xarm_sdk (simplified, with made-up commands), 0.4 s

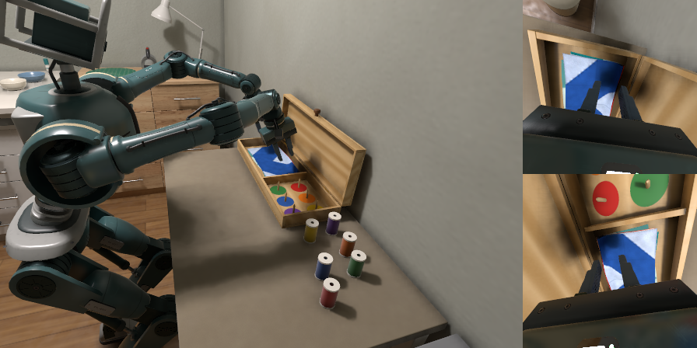R 617 28 885, 36 0 -93, -93 -2 -36, 33. L 614 216 886, 36 -1 -93, 93 0 36, 33. Base. Camera 230 -833 1354, 29 81 -51, 95 -30 5
right.set_servo_cartesian([617.4, 28.4, 884.7, -158.7, -0.5, -89.2])
right.set_gripper_position(251)
left.set_servo_cartesian([614.4, 216.1, 886.3, 158.9, 0.3, 89.9])
left.set_gripper_position(258)
base.move(0.0, 0.0, 0.0)

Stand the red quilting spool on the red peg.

right.set_servo_cartesian([593.8, 28.4, 908.1, -159.8, -0.3, -89.2])
right.set_gripper_position(275)
left.set_servo_cartesian([589.5, 215.9, 910.4, 159.7, 0.2, 89.9])
left.set_gripper_position(281)
